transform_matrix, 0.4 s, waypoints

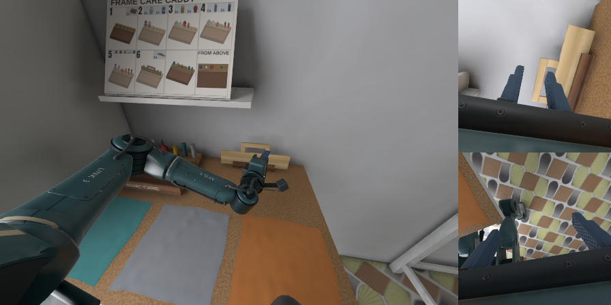R 255 -352 180, 0 1 -100, 0 -100 -1, 110. L 586 41 155, 99 -16 0, 0 0 -100, 34. Base. Head 18 33. Camera 114 27 475, 80 26 -55, 31 -95 0
right matrix: 1.000 -0.001 -0.003 0.255 -0.001 -1.000 0.007 -0.352 -0.003 -0.007 -1.000 0.180; gripper: 0.110
left matrix: -0.159 0.001 0.987 0.586 -0.987 0.004 -0.159 0.041 -0.005 -1.000 0.000 0.155; gripper: 0.034
base: 0.000 0.000 0.000
head: 0.314 0.578

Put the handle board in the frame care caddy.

left matrix: 0.140 0.001 0.990 0.680 -0.990 0.006 0.140 0.091 -0.005 -1.000 0.002 0.123; gripper: 0.035
